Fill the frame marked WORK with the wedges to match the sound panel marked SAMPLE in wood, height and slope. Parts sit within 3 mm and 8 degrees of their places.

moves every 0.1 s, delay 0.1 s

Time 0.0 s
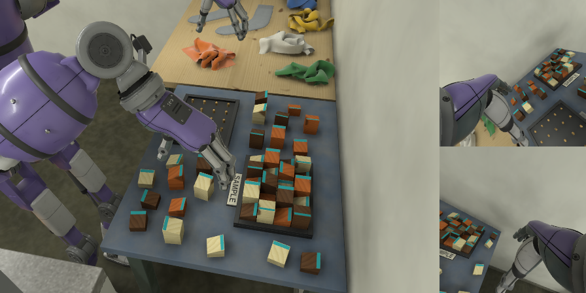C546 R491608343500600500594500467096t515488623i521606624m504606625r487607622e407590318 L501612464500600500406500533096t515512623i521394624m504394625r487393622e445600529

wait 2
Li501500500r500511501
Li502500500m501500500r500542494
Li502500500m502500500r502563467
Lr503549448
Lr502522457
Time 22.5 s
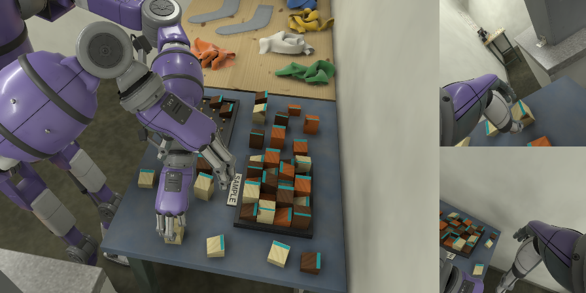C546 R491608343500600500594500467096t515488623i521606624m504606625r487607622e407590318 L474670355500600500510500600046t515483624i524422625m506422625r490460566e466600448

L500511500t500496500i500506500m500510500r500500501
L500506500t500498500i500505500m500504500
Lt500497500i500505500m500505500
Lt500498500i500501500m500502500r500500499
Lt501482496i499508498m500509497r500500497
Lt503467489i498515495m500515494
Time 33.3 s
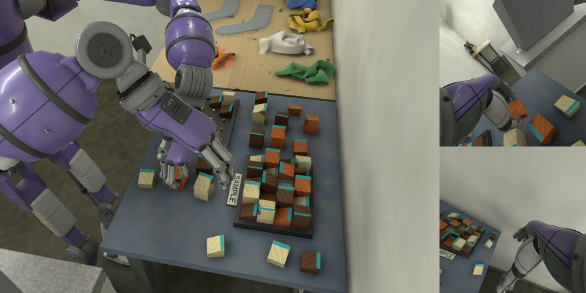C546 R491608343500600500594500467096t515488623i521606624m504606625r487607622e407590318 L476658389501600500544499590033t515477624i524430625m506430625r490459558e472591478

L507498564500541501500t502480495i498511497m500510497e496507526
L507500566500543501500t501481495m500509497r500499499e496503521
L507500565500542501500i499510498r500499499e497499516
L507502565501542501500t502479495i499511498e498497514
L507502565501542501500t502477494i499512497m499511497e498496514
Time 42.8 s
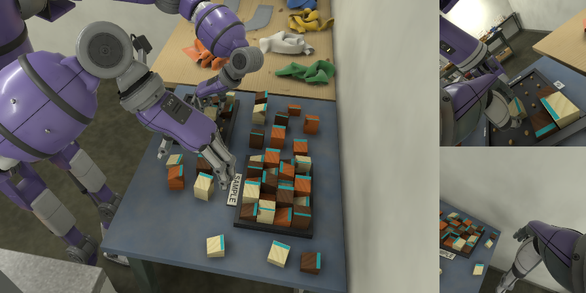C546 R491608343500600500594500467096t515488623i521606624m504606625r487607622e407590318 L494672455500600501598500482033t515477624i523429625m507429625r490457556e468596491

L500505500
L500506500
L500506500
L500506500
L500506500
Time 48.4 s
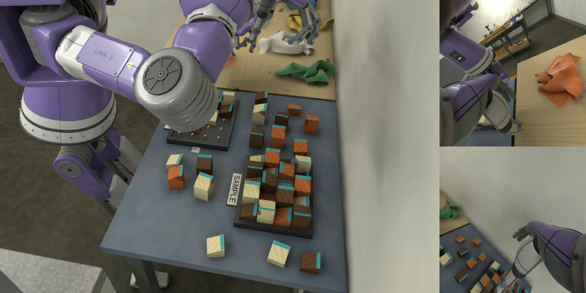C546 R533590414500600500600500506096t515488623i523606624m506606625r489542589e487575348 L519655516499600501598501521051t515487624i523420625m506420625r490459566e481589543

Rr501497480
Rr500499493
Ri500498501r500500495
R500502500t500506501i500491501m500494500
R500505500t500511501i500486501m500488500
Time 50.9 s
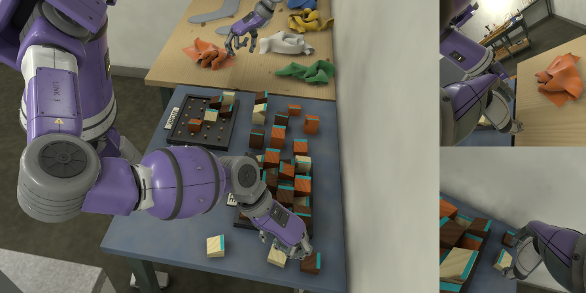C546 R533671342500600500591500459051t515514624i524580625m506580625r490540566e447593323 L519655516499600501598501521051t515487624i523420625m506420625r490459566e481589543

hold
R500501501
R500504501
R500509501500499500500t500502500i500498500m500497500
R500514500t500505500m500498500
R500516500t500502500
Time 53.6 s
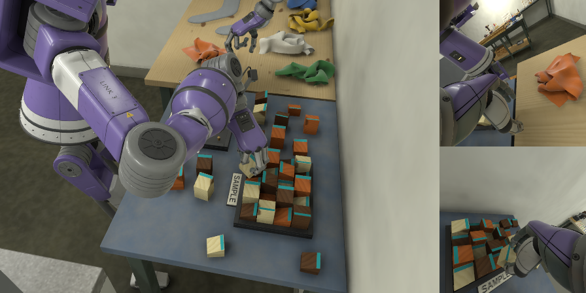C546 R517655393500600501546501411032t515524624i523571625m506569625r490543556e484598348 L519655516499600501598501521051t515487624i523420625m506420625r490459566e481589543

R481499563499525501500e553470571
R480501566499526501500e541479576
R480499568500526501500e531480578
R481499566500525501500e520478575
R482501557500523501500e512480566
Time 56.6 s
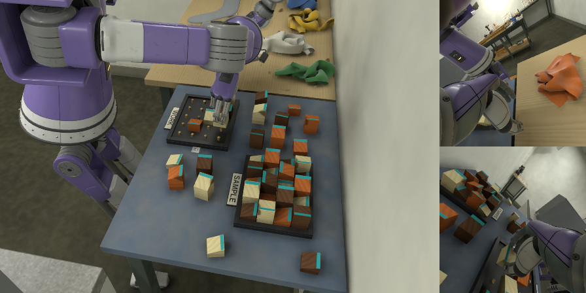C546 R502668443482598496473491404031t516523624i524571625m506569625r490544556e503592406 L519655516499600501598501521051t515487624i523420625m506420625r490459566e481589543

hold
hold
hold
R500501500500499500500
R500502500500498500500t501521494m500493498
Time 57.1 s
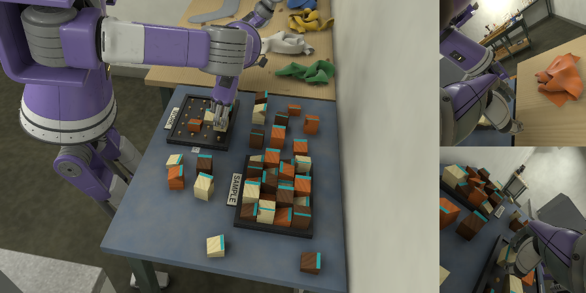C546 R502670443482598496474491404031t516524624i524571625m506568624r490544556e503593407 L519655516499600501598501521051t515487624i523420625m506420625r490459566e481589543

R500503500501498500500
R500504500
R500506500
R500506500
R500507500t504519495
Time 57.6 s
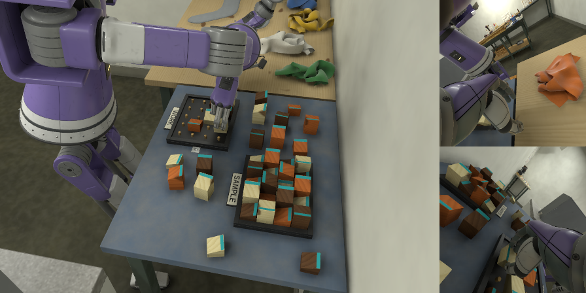C546 R502672443483598497475492403031t514524624i524571625m506569625r490544556e502594407 L519655516499600501598501521051t515487624i523420625m506420625r490459566e481589543

R500507500
R500506500
R500504500
hold
hold
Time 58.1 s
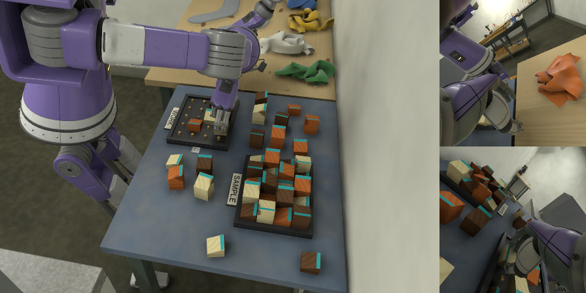C546 R502674443482598496475492403031t515523624i524571625m506568625r490544556e502595408 L519655516499600501598501521051t515487624i523420625m506420625r490459566e481589543

Rt503521495
Rt503519495i498488497m500493498
R499502500t501509498i499495499m500497499
R499501500500500500500t500499500i500501500m500501500
hold
Rt500499500i500501500m500502500
R500498500t500498500i500502500m500503500
R500494500t500496500i500504500m500505500
R500488500
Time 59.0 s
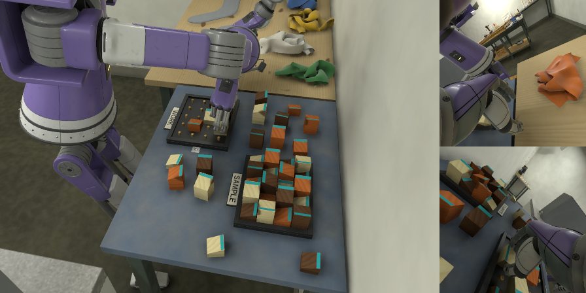C546 R502673443482598496476492403039t515520624i524574625m506572624r490544556e502595407 L519655516499600501598501521051t515487624i523420625m506420625r490459566e481589543

R500482500t500499500i500501500r500498503
R502476496t500499500i500501500m500503501r500499505
R504473491r500499505
R509476478500499499500r500499506
R516482462500499498500
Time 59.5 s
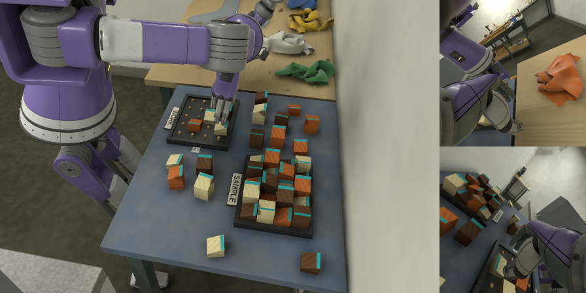C546 R504661439483599496476492403044t514518624i524577625m506576625r490542562e504587401 L519655516499600501598501521051t515487624i523420625m506420625r490459566e481589543

R523490447500500498500r500499504e500473459
R526496439501500498500e497473456
R528499436501500497500e493482453
R528500435500499497500e489490453
R528499434500499497500e486491456
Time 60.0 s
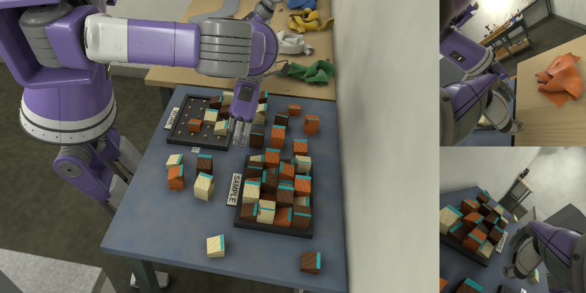C546 R518659408488599498476495403044t514517624i524577625m506576625r490541566e502577377 L519655516499600501598501521051t515487624i523420625m506420625r490459566e481589543

R528500433500499496500e483495457
R528501434500500496500e483500461
R529501433500500497500
R528500434500499497500
R528499434500499496500
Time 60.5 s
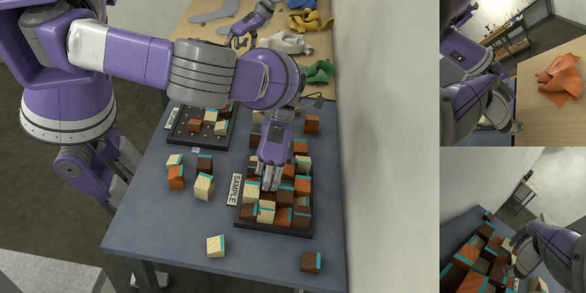C546 R534659373493600499477497403044t514517624i524577625m506576625r490541566e493576357 L519655516499600501598501521051t515487624i523420625m506420625r490459566e481589543

R529500433500499496500
R529500435500500496500
R525504443500500496500
R521510453500499497500
R514519469500499498500
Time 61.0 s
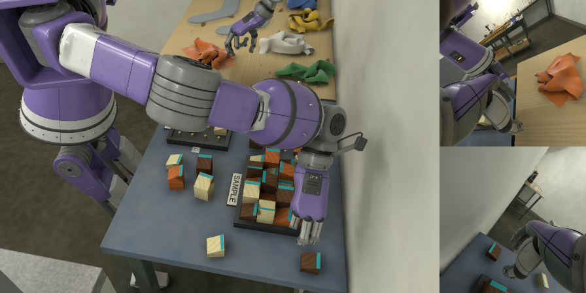C546 R548661341498600500478500403044t515517624i524577625m506576625r490541566e489579350 L519655516499600501598501521051t515487624i523420625m506420625r490459566e481589543

R508528485
R503526496
R501518500
R501509501
R500504501500500499500
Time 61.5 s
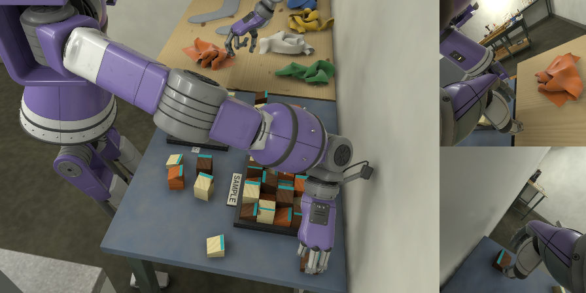C546 R550671337499600500478500402044t515517624i524577625m506576625r490541566e491586353 L519655516499600501598501521051t515487624i523420625m506420625r490459566e481589543

hold
R500500500
hold
R501503500
R501508500
R500513500
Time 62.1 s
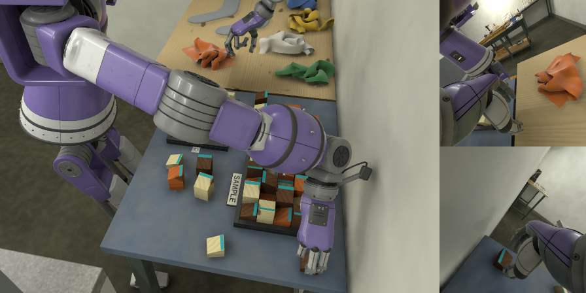C546 R550672337500600500478500402044t515517624i524577625m506576625r490541566e491587354 L519655516499600501598501521051t515487624i523420625m506420625r490459566e481589543

R500516500t500501500i500499500m500499500
R500515500t500505500i500495500m500495500
R500510500
R500505500i500495500m500495500
Rt500499500i500495500m500498500
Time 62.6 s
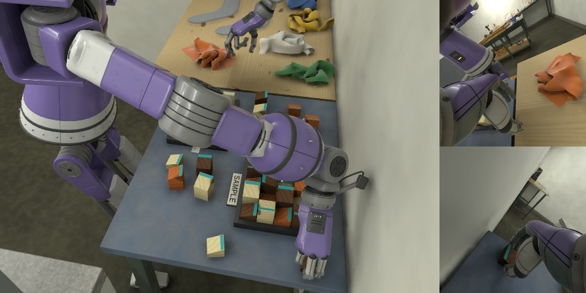C546 R550679337500600500478500402037t515521624i524573625m506573625r490541566e492591356 L519655516499600501598501521051t515487624i523420625m506420625r490459566e481589543

R500501501t501510498i499495499m500495498
Rt503526493i498489497m500489496r500500497
Rt505539486i498483495m500483493
Rm499483493r500500497
R500499500t504537486i498481494m499482493r500500497
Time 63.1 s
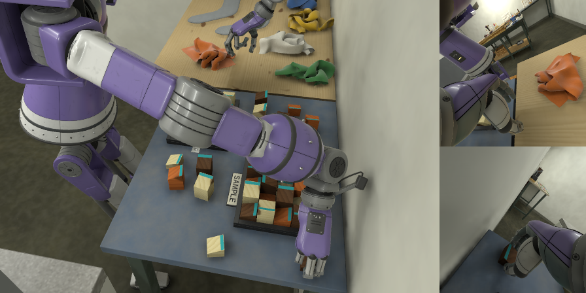C546 R550679337500600500478500402032t515523624i524570625m507571625r490541563e492591356 L519655516499600501598501521051t515487624i523420625m506420625r490459566e481589543

R500494500t503535487i498482495m499483494
R497484503t503532489i498484496m500484495r500500497
R491468511t503528491i498486496m500486495r500501497
R483456521t503525493i499487497m500487496e485471476
R473453535t502522494i499489497m499489496r500501498e482473476
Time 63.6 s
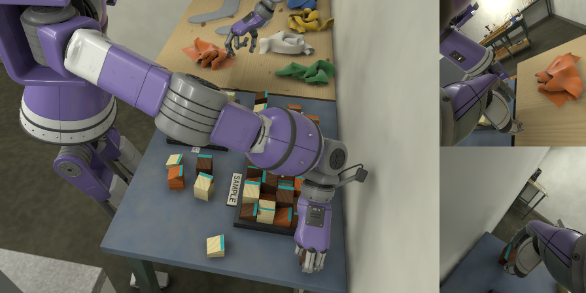C546 R548669340500600500478500402033t515523624i523571625m506571625r490541558e488583350 L519655516499600501598501521051t515487624i523420625m506420625r490459566e481589543

R465460546t502521495i499490498m499490497r500501498
R461475552t501520495
R459489554500500501500r500501499
R459497555500499501500t502521495e506494507
R459500555t502523494i499489498m500489497e511495513
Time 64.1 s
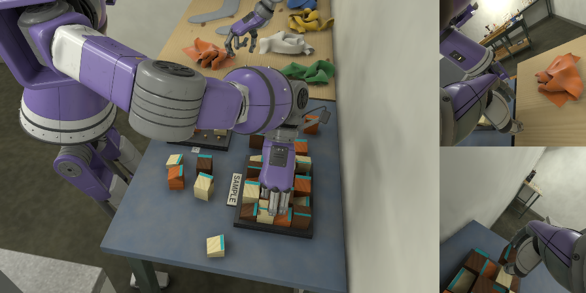C546 R528655365501600499479500402033t515523624i524571625m506571625r490543556e484575345 L519655516499600501598501521051t515487624i523420625m506420625r490459566e481589543

R457500556i499488497m500489496e515499517
R458500556e518504522
R458501556t502522494i499489497e521506528
R459500555501500501500m500489497e523503535
R457501556e525504543
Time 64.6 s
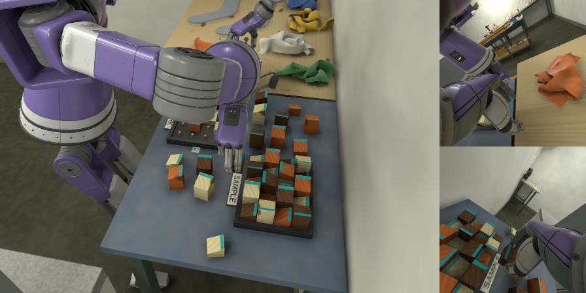C546 R506655394501600499480500402033t515523624i524570625m506571625r490543556e494576358 L519655516499600501598501521051t515487624i523420625m506420625r490459566e481589543

R458500557501499501500e525498553
R457500557e522498560
R457501556e518505563
R458501554500500502500
R461501551
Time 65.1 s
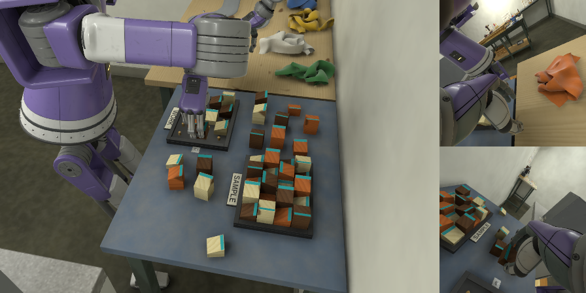C546 R484655422501600500481500402033t515523624i524571625m507571625r490543556e504578389 L519656516499600501598501521051t515487624i523420625m506420625r490459566e481589543

R468502543
R476507531
R487517517
R495527507
R499532502e497524503
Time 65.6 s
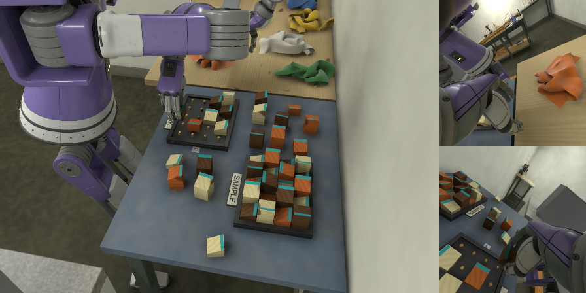C546 R471660439500600499481499402033t515523624i524571625m507571625r490543556e504587406 L519655516499600501598501521051t515487624i523420625m506420625r490459566e481589543

R500530500e496524500
R500521500
R500512500
hold
R500501500
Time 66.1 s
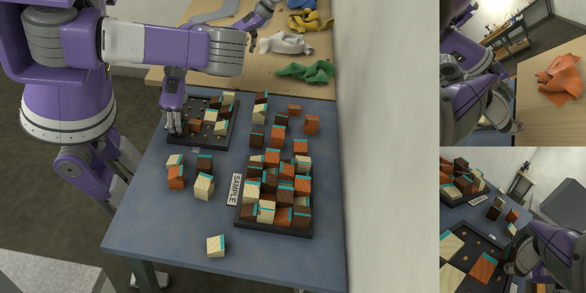C546 R471672439500600500481500402033t515523624i524571625m507571625r490543556e502594406 L519655516499600501598501521051t515487624i523420625m506420625r490459566e481589543

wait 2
R500500500
R500501500501500500500
R500503499
R499505499
R499506500
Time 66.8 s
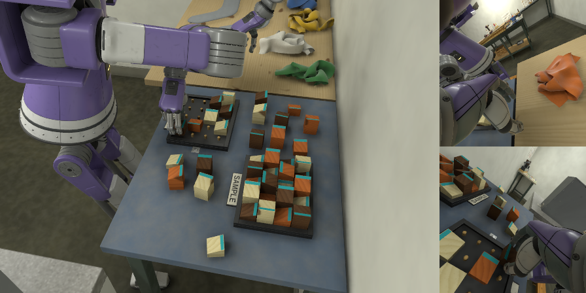C546 R471672439500600501481501402033t515523624i524571625m507571625r490543556e502595406 L519655516499600501598501521051t515487624i523420625m506420625r490459566e481589543

R500506500
R500506500
R500506500
R500505500
R500503500
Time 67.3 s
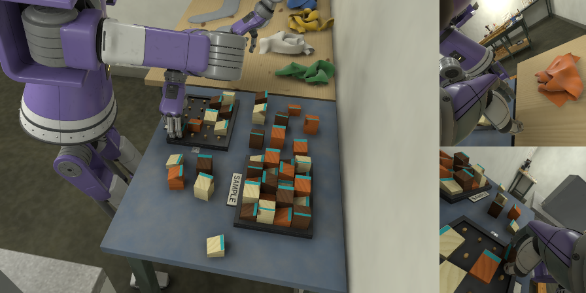C546 R471676439500600501481501402033t515523624i524571625m507571625r490543556e502597406 L519655516499600501598501521051t515487624i523420625m506420625r490459566e481589543

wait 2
Rt501513497i499494499m499494498
R500500500t500502500i500499500m500499500
R500499500t500499500i500501500m500501500
Rt500499500i500501500m500501500
R500497500t500499500i500502500m500502500
R500493500t500498500i500503500m500503500
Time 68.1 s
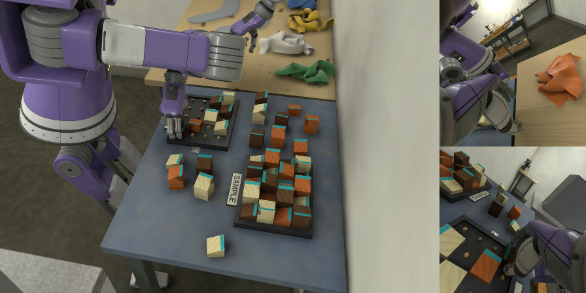C546 R470675439500600501481501402038t515520624i524573625m506573626r490543556e502596406 L519655516499600501598501521051t515487624i523420625m506420625r490459566e481589543

R500486500t500496500i500504500m500504500r500499503
R500481499t500498500i500502500m500502500r500498506
R501478496t500495500i500505500m500505500r500497507
R503477490500499500500r500499505
R508482475500498500500r500500504
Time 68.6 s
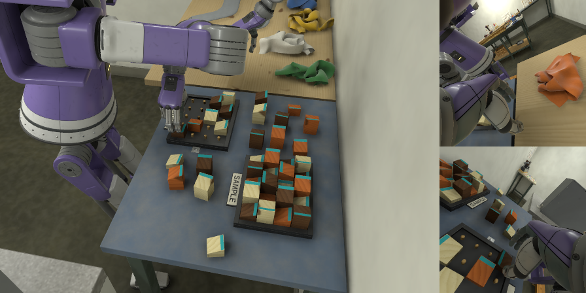C546 R471665437500600501481501402049t514515624i524579626m507579626r490540563e503590403 L519655516499600501598501521051t515487624i523420625m506420625r490459566e481589543

R512489459500497500500
R516495445500496500500r500500502
R518498436499495500500
R519500433499495500500
R519500433499495500500e476480433
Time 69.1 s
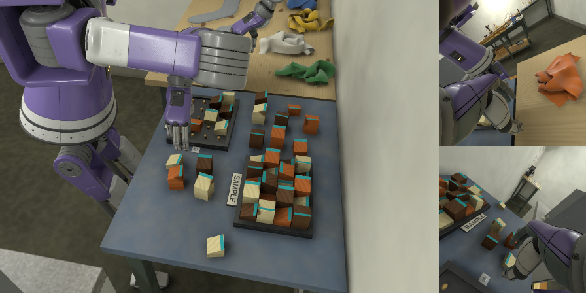C546 R480662408500600501489501401051t514514624i524580625m507580626r490541566e501581373 L519655516499600501598501521051t515487624i523420625m506420625r490459566e481589543

R519500432499495500500e469479435
R520500431499494500500e460483435
R520501432499494500500e447498432
R520500432499495499500e434512434
R519500433499495499500e429518444
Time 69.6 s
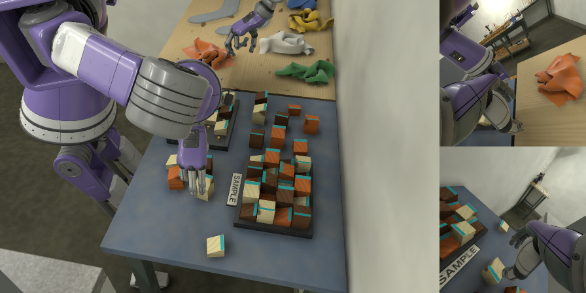C546 R491662373499600501499501400051t514514624i524580625m507580626r490541566e476577337 L519655516499600501598501521051t515487624i523420625m506420625r490459566e481588543

R518501435499495499500e433516459
R516502442498496499500e446511473
R513505455498497499500
R508514474499498499500
R504521488
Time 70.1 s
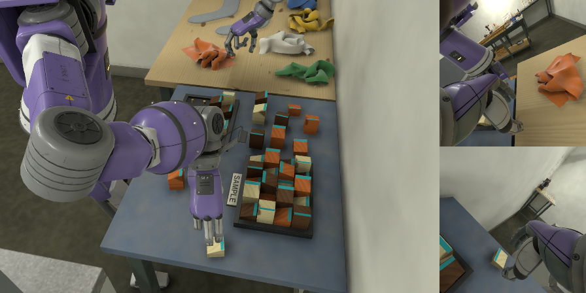C546 R498665348500600501505501400052t514514624i524580625m507580626r490541566e453582324 L519655515499600501598501521051t515487624i523420625m506420625r490459566e481588543

R502520496499499500500e505509502
R501514499e505507502
R500507500
hold
hold
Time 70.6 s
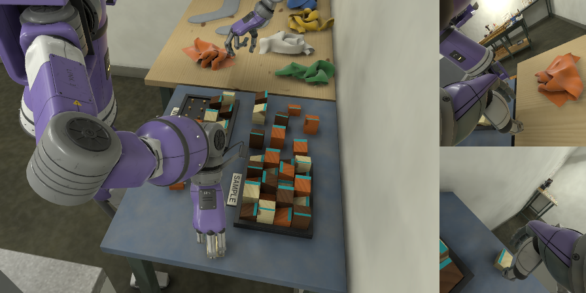C546 R499671347500600500506500400052t514514624i524580625m507580626r490541566e455584325 L519655516499600501598501521051t515487624i523420625m506420625r490459566e481588543

hold
R500504500
R500509501t501503500i500497500m500497500
R500514500t501506500i499497500m500497499r500500499
R500516500t500502500i500498500r500499500
R500514500t500506500i500495500m500495500
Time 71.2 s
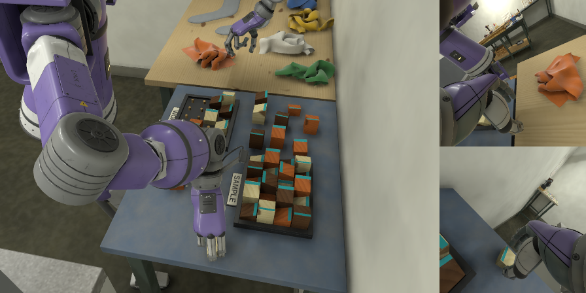C546 R499677347500600500506500400045t515517624i524577626m506577625r490540566e457586326 L519655516499600501598501521051t515487624i523420625m506420625r490459566e481589543

R500509501t500504500i500495500
R500504500501500499500t500504500i500495500m500495500
Rt500504500i500495500m500495500r500501500
Rt500501500i500498500m500498500
Rt501516496i499493498m500494498r500501499
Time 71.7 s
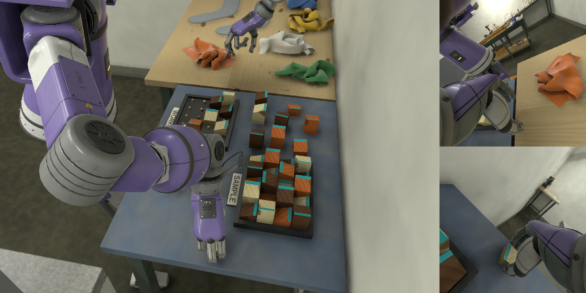C546 R499679347500600501506501400036t515521625i524571626m507572626r490540566e458587326 L519655516499600501598501521051t515487624i523420625m506420625r490459566e481589543

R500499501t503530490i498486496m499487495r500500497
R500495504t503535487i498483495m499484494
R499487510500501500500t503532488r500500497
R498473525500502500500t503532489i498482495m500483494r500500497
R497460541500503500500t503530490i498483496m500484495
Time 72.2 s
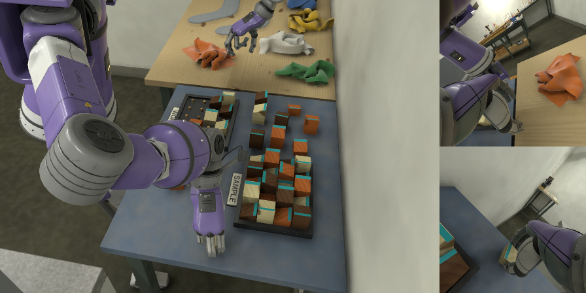C546 R498673352501600501505501400032t515524624i523571625m506571625r490541562e459586327 L519655515499600501598501521051t515487624i523420625m506420625r490459566e481589543

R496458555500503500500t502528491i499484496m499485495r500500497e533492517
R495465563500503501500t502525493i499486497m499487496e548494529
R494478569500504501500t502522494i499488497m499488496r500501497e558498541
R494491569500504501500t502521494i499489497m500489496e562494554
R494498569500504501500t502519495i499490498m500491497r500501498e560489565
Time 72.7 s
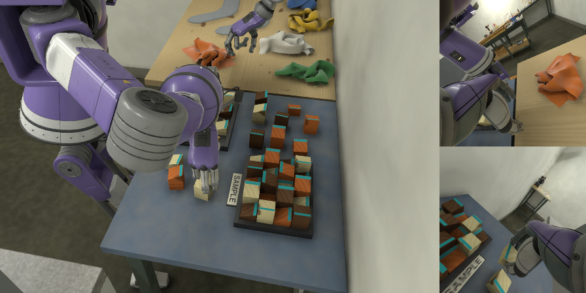C546 R495658384501600501498501400033t515523624i524571625m506571625r490541558e483583344 L519655516499600501598501521051t515487624i523420625m506420625r490459566e481589543

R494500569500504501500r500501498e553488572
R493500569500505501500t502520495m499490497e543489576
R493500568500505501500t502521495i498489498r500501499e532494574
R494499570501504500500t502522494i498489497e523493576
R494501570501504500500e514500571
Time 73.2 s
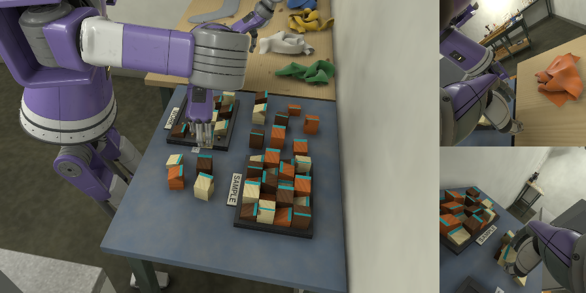C546 R491658420500600500490500400033t515523624i523571626m506571625r490543556e503578382 L519655516499600501598501521051t515487624i523420625m506420625r490459566e481589543

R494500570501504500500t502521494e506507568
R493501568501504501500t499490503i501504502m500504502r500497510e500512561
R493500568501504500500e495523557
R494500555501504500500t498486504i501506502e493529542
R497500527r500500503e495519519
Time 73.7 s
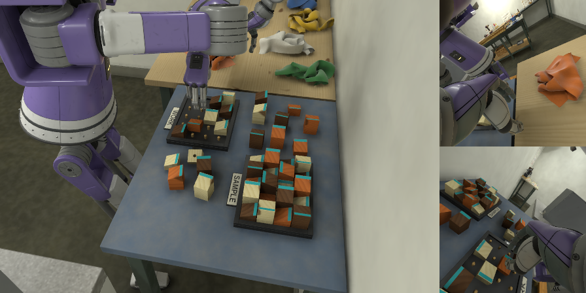C546 R487658454500600499483500401025t515528624i523567625m506567625r490540565e502587413 L519655516499600501598501521051t515487624i523420625m506420625r490459566e481589543

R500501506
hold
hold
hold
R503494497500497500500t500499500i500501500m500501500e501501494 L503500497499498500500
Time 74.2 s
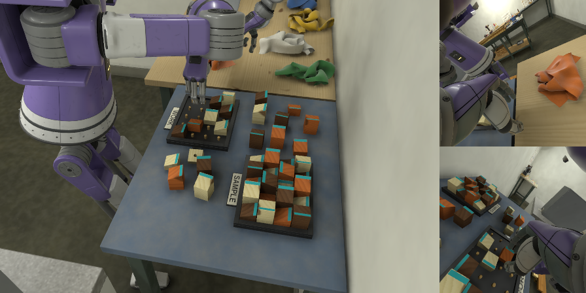C546 R487658456500600500482500402027t515526624i524568626m506568625r490540566e502588414 L519655516499600501598501521051t515487624i523420625m506420625r490459566e481589543

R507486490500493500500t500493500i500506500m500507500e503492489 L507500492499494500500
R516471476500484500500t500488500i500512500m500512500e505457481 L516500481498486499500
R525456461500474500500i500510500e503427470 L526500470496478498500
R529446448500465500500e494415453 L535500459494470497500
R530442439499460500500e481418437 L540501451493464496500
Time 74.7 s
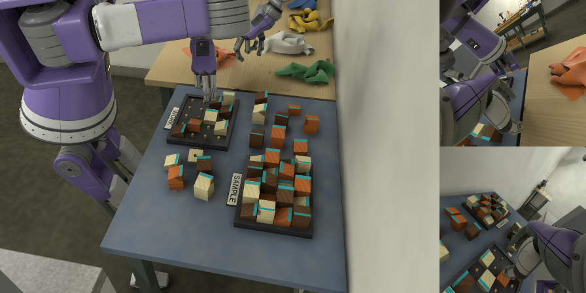C546 R497641441501600501519501402050t515515624i524579626m506580625r490540566e503563400 L530656503502600495587501550051t515487624i523420625m506420625r490459566e486591536

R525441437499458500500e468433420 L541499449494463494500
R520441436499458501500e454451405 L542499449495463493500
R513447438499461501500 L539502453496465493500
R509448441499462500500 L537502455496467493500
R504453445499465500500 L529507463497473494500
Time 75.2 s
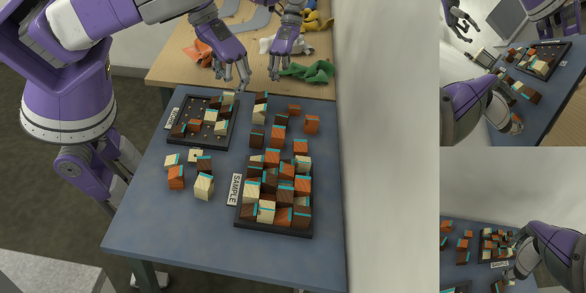C546 R507611408499600501581501441051t515514624i524580626m506580625r490540566e477543350 L552656478516598493539500592051t515487624i523420625m506420625r490459566e490594527

R500457448499469499500 L522513473498481495500
R498459450499470500500 L517519480499485495500
R495457450499469500500e440553459 L511525486499490496500
R493456450499470500500e453549473 L506529493500495498500
R493466460499477500500 L502526498500498499500
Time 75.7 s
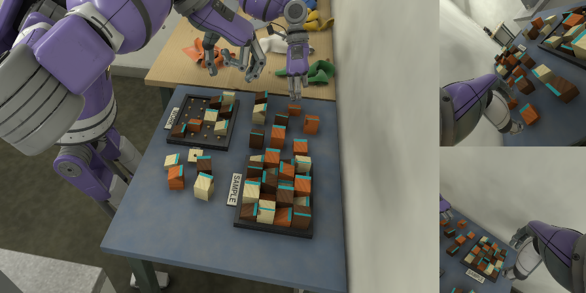C546 R506587381500600501600500493051t515514624i524580626m506580625r490540566e444566322 L560667468523597496516500599051t515487624i523420625m506420625r490459566e491600521

R495481477499486500500 L501516500
R498493492 L500506501
R500498498 L500503501
R500500500500500500500
R500500500
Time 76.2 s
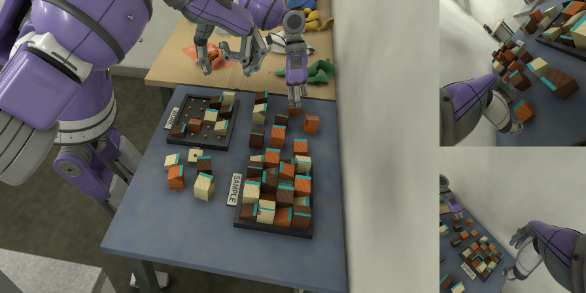C546 R505582375501600500600499506051t515514624i524580626m506580625r490540566e440570321 L560671468524597496515500599051t515487624i523420625m506420625r490459566e491603519

hold
L500504500
L500510500t500498500i500502500m500502500
L499515500t501496500
L500518500500499500500t500499500i500501500e500507492
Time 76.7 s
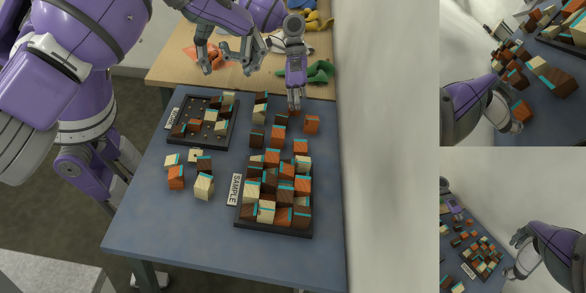C546 R505582375501600500600499506051t515514624i524580626m506580625r490540566e440570321 L560675468524597497515500599048t515485624i523422625m506421625r490459566e491605518

L500516500t500495500i500506500m500506500e501505491
L500511500t500490500i500510500e500504493
L500506500i500505500m500505500e500503497
Lt500496500i500505500m500505500
Lt501495499i500505499m500504499
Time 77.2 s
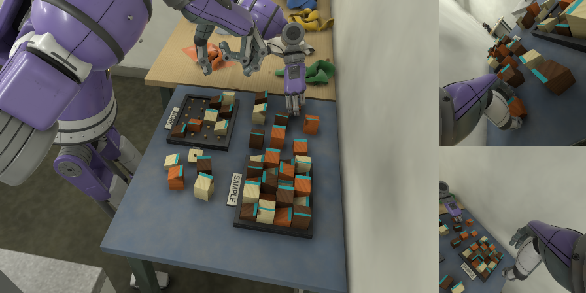C546 R505582375500600500600500506051t515514624i524580626m506580625r490540566e440570321 L560680468524597497514500599036t515478625i524428626m506427626r490459566e491607515

Lt502480494i499512497m500510496r500500498
Lt504466488i498517495m500515494r500500497
L500496500t503467489m500514495r500500497
L499489500i498517495m499514495r500500497
L496474498500497500500t503470490r500500497
